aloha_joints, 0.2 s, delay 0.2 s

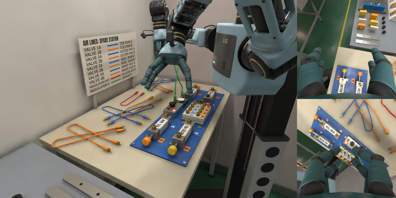R joints 88 59 -60 126 -67 107 -26, 339 -178 318, -7 13 -99, 14 -98 -14, 27, tips 18 -21 131, 19 22 131, -19 21 131, -19 -21 131. L joints 142 29 -118 131 -70 102 64, 346 202 314, 22 60 -77, 94 -35 0, 112, tips 19 66 131, 19 -66 131, -19 -66 131, -19 66 131. Torso joints 773. Base. Camera 398 711 495, 1 -92 -40, -100 0 -2
[2.487, 0.512, -2.051, 2.293, -1.224, 1.775, 1.119, 1.00, 0.019, 0.066, 0.131, 0.019, -0.066, 0.131, -0.019, -0.066, 0.131, -0.019, 0.066, 0.131, 1.532, 1.024, -1.044, 2.200, -1.166, 1.874, -0.447, 0.24, 0.018, -0.021, 0.131, 0.019, 0.022, 0.131, -0.019, 0.021, 0.131, -0.019, -0.021, 0.131, 0.773, 0.000, 0.000, 0.000]

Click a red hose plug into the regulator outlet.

[2.487, 0.511, -2.051, 2.292, -1.224, 1.776, 1.120, 1.00, 0.019, 0.066, 0.131, 0.019, -0.066, 0.131, -0.019, -0.066, 0.131, -0.019, 0.066, 0.131, 1.457, 1.242, -0.875, 2.292, -1.003, 1.983, -1.188, 0.24, 0.019, -0.021, 0.131, 0.019, 0.021, 0.131, -0.019, 0.021, 0.131, -0.019, -0.021, 0.131, 0.773, 0.000, 0.000, 0.000]
